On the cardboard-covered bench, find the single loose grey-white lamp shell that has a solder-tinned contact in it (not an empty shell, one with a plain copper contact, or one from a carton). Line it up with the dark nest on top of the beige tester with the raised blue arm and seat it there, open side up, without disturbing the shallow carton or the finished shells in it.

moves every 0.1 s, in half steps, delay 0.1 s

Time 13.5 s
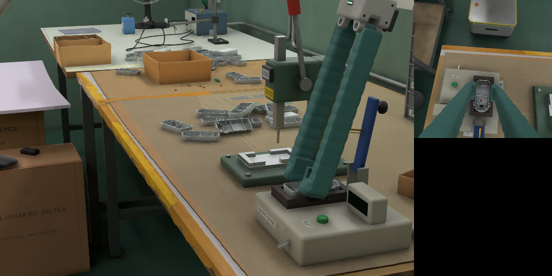C517 R541594501470595493473499596040e448499479

hold
hold
hold
R500500500500500500514
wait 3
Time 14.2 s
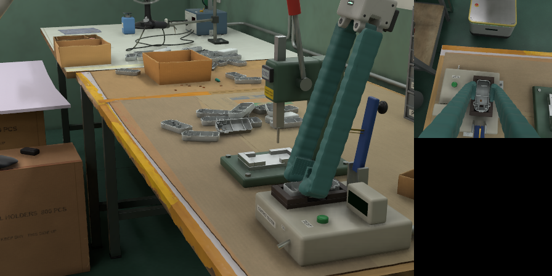C517 R541594501470595493473499596040e448499479

hold
hold
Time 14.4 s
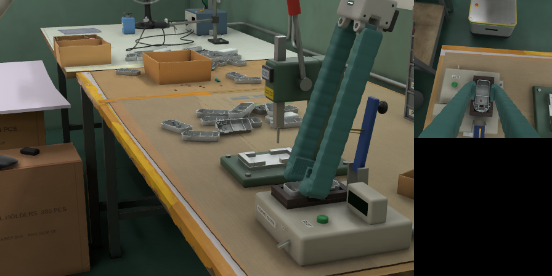C517 R541594501470595493473499596049e448499479

R499496502
R499482502
